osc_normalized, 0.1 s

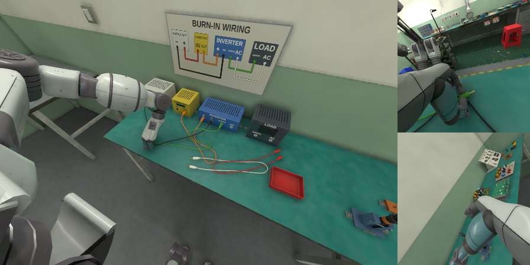R 361 -540 302, 87 45 -19, 43 -89 -13, 119, tips 21 -14 152, 30 130 154, 6 130 155. L 457 465 3, -8 21 -97, 95 31 -1, 1, tips 24 -42 134, 27 -71 136, 9 -55 93. Base. Head 26 51. Camera 191 33 623, 57 28 -77, 44 -90 0

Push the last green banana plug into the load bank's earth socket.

[0.000, 0.000, 0.000, 0.000, 0.000, 0.000, -1.00, 0.000, 0.000, 0.000, 0.000, 0.000, 0.000, 0.000, 0.000, 0.000, 0.000, 0.000, 0.000, 0.000, 0.000, 0.000, 1.00, 0.008, -0.053, -0.028, 0.010, 0.047, -0.028, 0.000, 0.003, -0.013, 0.000, 0.000, 0.000, 0.000, 0.000]
